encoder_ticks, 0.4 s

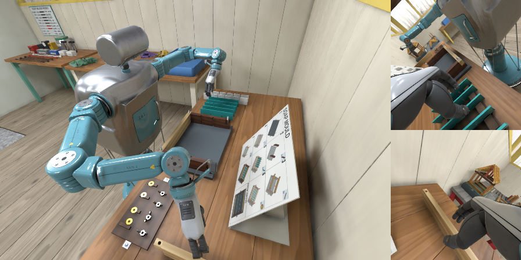R joints 104 56 -87 83 53 -87 97, 638 -450 132, 18 8 -98, 39 -92 0, 45, tips 15 17 124, 21 77 126, 4 77 125. L joints 103 83 -84 109 125 -84 -66, 395 347 130, -3 4 -100, 5 100 4, 45, tips 15 -17 125, 21 -76 125, 4 -77 125. Torso joints 213. Base. Camera 726 -631 660, -33 71 -63, 93 37 -7
3232,2687,1056,2992,2650,1061,3157,45,15,17,124,21,77,126,4,77,125,3224,2995,1092,3288,3467,1092,1295,45,15,-17,125,21,-76,125,4,-77,125,213,0,0,2048

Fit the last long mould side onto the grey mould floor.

3198,2547,1044,2713,2623,1031,3283,45,15,17,125,21,76,126,4,77,125,3225,2996,1093,3289,3468,1092,1296,45,15,-17,125,21,-76,125,4,-77,125,213,0,0,2048
